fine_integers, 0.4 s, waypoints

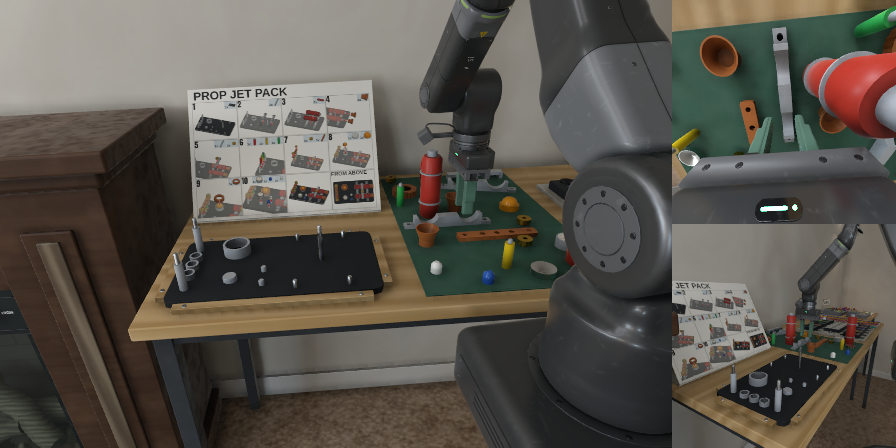R 539 -32 851, 0 0 -100, 100 -7 0, 31. Camera -235 312 1229, 89 -9 -45, -13 -99 -4
53889,-3201,85119,22986,21395,83,3129

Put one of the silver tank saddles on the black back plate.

54543,-1513,85165,24675,23163,5264,3129
